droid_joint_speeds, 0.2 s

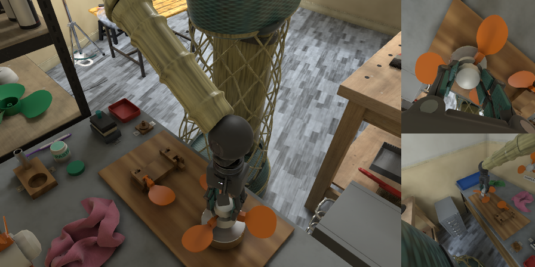R joints 97 -15 54 69 -68 -58 -108, 705 328 139, 0 -1 -100, 5 -100 1, 50. Torso joints 829. Base. Camera 1075 487 775, -61 -37 -70, -50 86 -1

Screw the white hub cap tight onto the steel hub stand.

[0.15, -0.11, -0.24, -0.01, 0.34, 0.18, 1.84, 0.64, 0.000, 0.000, 0.000, 0.00]
